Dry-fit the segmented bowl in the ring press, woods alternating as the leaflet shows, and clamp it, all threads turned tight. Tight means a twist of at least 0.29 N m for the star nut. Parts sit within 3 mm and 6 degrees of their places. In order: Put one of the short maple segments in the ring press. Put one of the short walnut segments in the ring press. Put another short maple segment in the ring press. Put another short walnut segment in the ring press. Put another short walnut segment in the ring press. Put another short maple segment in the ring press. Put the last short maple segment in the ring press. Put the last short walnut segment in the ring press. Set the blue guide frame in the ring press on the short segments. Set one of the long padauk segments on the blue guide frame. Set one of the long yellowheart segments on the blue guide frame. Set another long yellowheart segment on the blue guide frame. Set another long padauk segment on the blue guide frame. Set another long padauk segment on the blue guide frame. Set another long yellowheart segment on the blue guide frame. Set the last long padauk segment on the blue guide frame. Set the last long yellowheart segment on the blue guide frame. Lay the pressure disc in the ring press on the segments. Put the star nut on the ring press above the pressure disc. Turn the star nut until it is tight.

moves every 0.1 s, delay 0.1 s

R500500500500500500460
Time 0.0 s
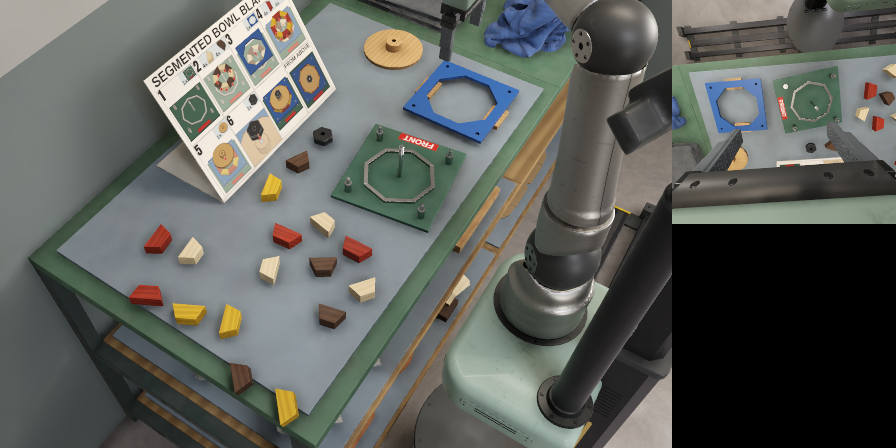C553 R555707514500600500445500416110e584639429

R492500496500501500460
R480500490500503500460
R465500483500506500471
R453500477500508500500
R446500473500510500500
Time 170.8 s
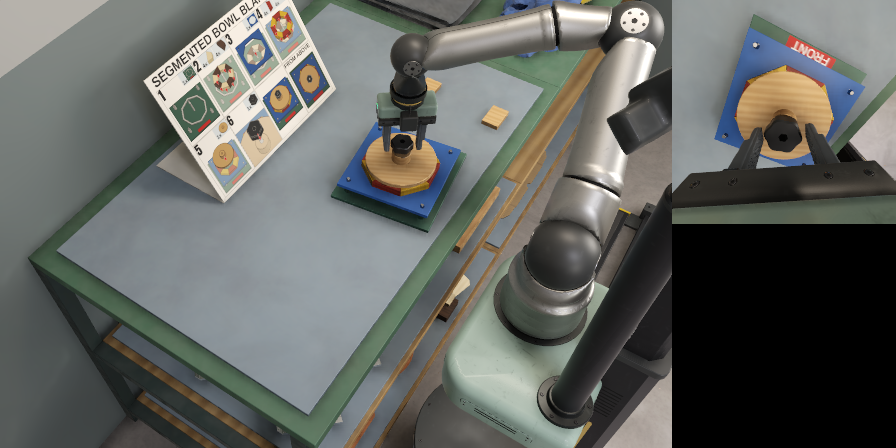C553 R531762500499600499600501507055e619683489

hold
hold
R501500500500501500500
R501500500500512500493
R501500500500526500504e497490494
R501500500500540500500
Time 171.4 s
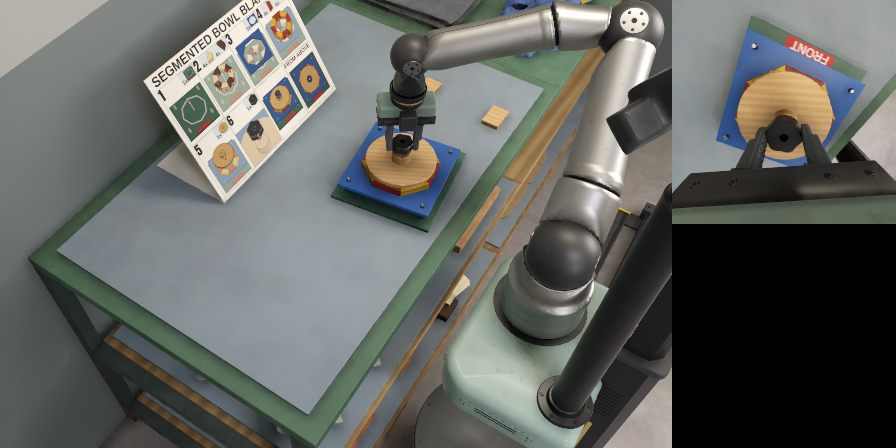C553 R531762500499600499600501500043e618682488

R501500500500551500500e492478487
R501500500499556500500
R502500500499556500500
R502500500499557499500e486475481
R502500500499557499500
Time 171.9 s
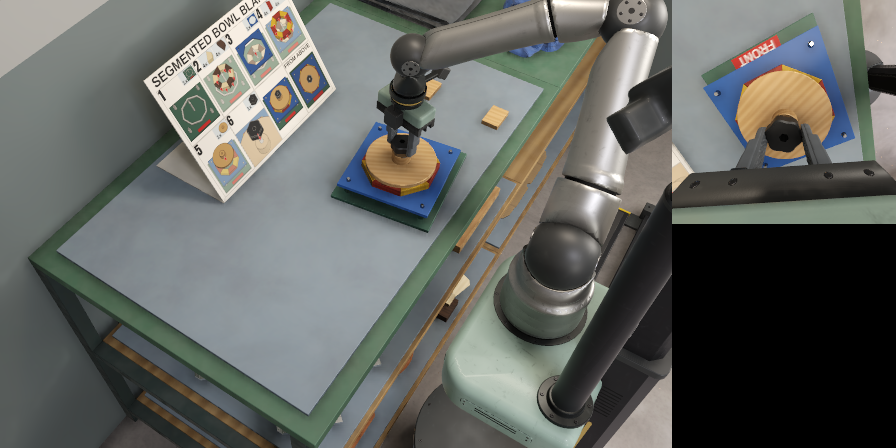C553 R531762500499600500561501421043e613670481

R502500499499557499500
R502500499499557499500e482478481
R502500499498557499500
R502500498498557500500
R502500498498557500500e481484482
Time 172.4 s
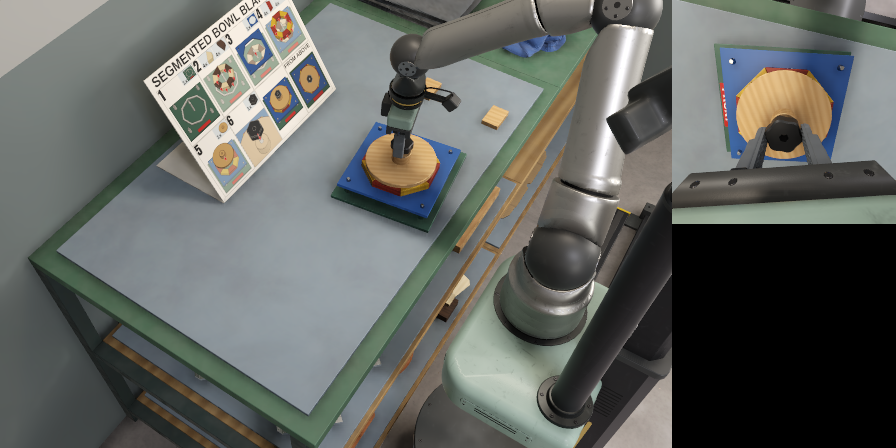C553 R530762500499600501460500408043e604658470

R502500498498557500500
R502500498498557500500e483489485
R502500498498557500500
R501500497498557500500
R501500497498557501500e486493488
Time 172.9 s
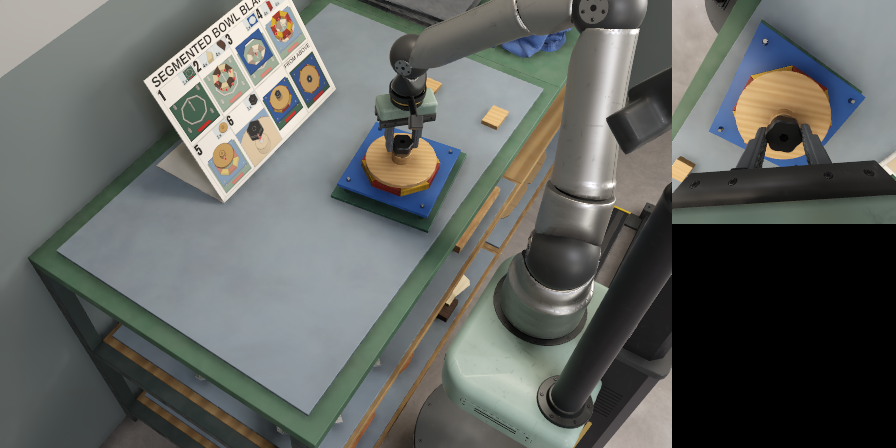C553 R531762500500600501400500491043e593650461

R501500497498556501500
R501500498499557501500
R500500498499557500500e488496490
R500500498499557500500
R500500498499557501500
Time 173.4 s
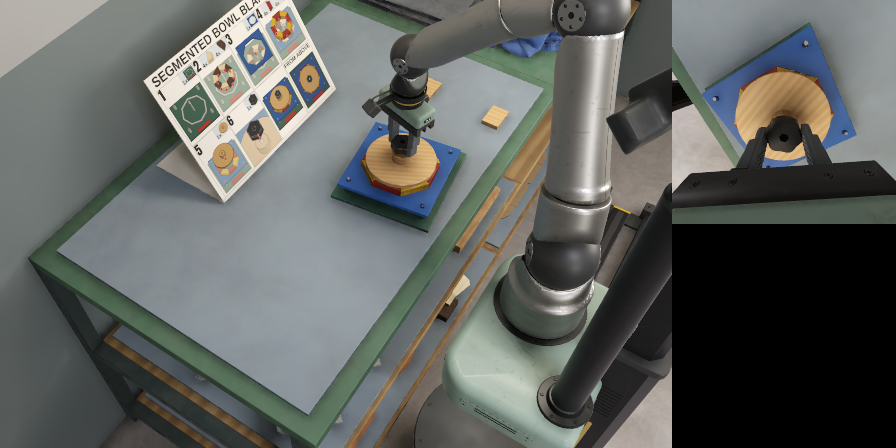C553 R531762500500600500453500588043e583646453

R500500498499556501500
R500500499499549500500e493498496
R500500499499539500500
R500500499499524500500
hold
